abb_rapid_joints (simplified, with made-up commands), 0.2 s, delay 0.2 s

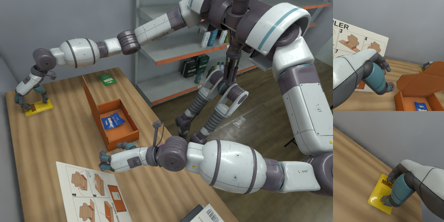R joints 67 29 -30 54 42 -55 -2, 944 -378 812, 0 0 -100, 99 11 0, 56, tips 21 20 153, 30 96 155, 6 97 154. L joints 66 61 -64 110 50 -26 85, 719 156 960, 11 -78 -62, -99 -16 2, 39, tips 21 -28 153, 30 -88 154, 5 -88 154. Torso joints 503. Base. Camera 804 499 1562, -46 -51 -73, -83 54 14
T_ROB_R: MoveAbsJ [67.3,28.6,-30.4,54.2,42.0,-54.8,-1.9], v10, fine, tool0;
T_ROB_R: g_MoveTo 55.9;
T_ROB_R: Set_thumb [21.5,20.0,153.0];
T_ROB_R: Set_index [29.8,95.9,154.9];
T_ROB_R: Set_middle [6.2,96.7,154.3];
T_ROB_L: MoveAbsJ [66.2,60.9,-64.5,110.3,49.7,-25.9,84.8], v10, fine, tool0;
T_ROB_L: g_MoveTo 39.5;
T_ROB_L: Set_thumb [21.0,-28.3,152.7];
T_ROB_L: Set_index [30.1,-88.4,154.4];
T_ROB_L: Set_middle [5.4,-88.0,154.1];
Set_torso [502.9];
Set_base [0.0,0.0,0.0];

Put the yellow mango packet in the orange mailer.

T_ROB_R: MoveAbsJ [67.3,27.8,-30.4,52.1,42.1,-53.1,-3.0], v50, fine, tool0;
T_ROB_R: g_MoveTo 43.2;
T_ROB_R: Set_thumb [21.5,24.7,153.0];
T_ROB_R: Set_index [29.7,86.9,154.4];
T_ROB_R: Set_middle [6.3,90.1,154.2];
T_ROB_L: MoveAbsJ [66.3,60.8,-64.5,110.2,49.9,-25.9,84.7], v20, fine, tool0;
T_ROB_L: Set_thumb [21.1,-28.6,152.7];
T_ROB_L: Set_index [30.0,-87.6,154.3];
T_ROB_L: Set_middle [5.4,-87.6,154.1];
Set_base [0.1,-0.2,0.0];
